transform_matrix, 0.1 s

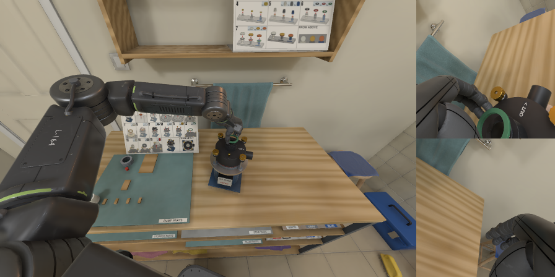R 419 -385 383, 0 0 -100, 100 0 0, 81, tips 13 -10 103, 18 89 104, 3 90 105, -11 90 102, -24 88 86. L 539 59 262, 0 0 -100, -90 43 0, 41, tips 13 -12 104, 20 -66 106, 5 -66 105, -8 -35 47, -18 -35 43. Base. Head 18 42. Camera 133 24 615, 71 23 -67, 31 -95 0
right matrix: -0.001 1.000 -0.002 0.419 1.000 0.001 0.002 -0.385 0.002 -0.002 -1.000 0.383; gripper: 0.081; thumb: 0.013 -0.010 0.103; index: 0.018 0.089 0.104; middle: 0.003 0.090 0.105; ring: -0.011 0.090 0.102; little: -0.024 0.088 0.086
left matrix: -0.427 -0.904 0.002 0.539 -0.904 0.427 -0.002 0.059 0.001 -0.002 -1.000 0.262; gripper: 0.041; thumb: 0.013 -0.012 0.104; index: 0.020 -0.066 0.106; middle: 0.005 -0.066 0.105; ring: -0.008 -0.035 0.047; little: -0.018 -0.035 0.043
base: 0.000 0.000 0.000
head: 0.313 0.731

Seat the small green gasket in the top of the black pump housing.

left matrix: -0.427 -0.904 0.002 0.538 -0.904 0.427 -0.001 0.061 0.001 -0.002 -1.000 0.262; gripper: 0.026; thumb: 0.013 -0.022 0.103; index: 0.019 -0.060 0.105; middle: 0.005 -0.062 0.105; ring: -0.008 -0.034 0.048
